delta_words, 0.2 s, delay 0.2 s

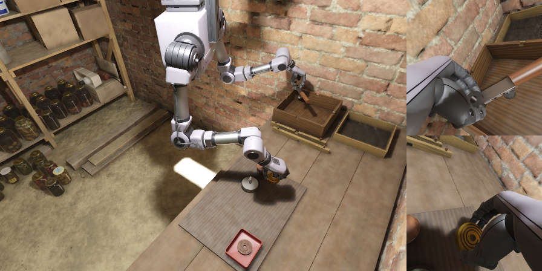R 247 879 691, 0 100 -1, 100 0 2, 47, tips 15 15 125, 23 77 126, 5 77 125, -12 43 55, -28 40 50. L 501 795 1285, 1 100 -7, -99 0 -15, 22, tips 16 -28 124, 22 -65 125, 5 -65 124, -12 -43 56, -28 -40 51. Base. Camera 982, -5 66 75, 100 8 0

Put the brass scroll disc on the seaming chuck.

R left 81 down 2 away 20 ccw 11 close 15t503533491i499483497m500483495r500500500l500499500 L right 0 tipaway 0 close 15t504471489i499515494m500512496r500500500l500500500 B500500500
